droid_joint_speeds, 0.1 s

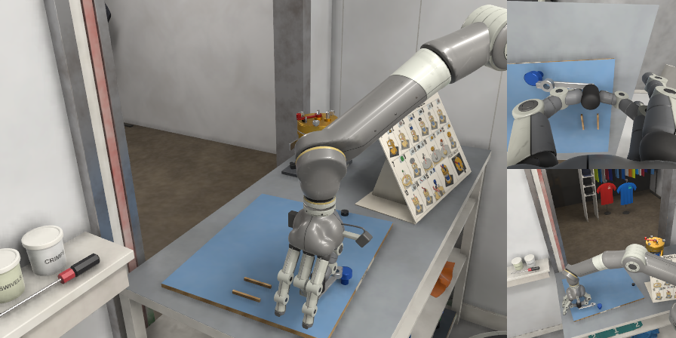R joints -59 63 -7 61 -11 67 -55, 461 590 891, 0 0 -100, 2 100 0, 23, tips 0 -26 157, 30 96 176, 0 21 159, -30 95 176. Torso joints 818. Base. Camera 98 1320 1522, 52 -75 -41, -83 -56 -4

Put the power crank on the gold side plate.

[0.11, -0.32, -0.14, 0.54, 0.25, -0.21, 0.61, 0.94, 0.000, 0.000, 0.000, 0.000, 0.000, 0.000, 0.000, 0.000, 0.000, 0.000, 0.000, 0.000, 0.000, 0.000, 0.000, 0.00]
